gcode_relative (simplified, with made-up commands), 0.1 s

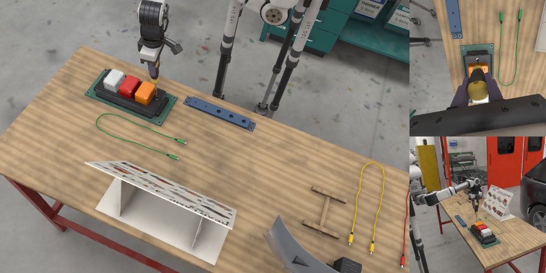R 587 -363 225, -1 -1 -100, 100 -4 -1, 31. Base. Camera 1334 -111 1106, -52 -4 -86, -20 98 8

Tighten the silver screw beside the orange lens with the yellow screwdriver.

G91 G1 X0.0 Y0.0 Z0.0 A0.0 B0.0 C10.6 S21.4
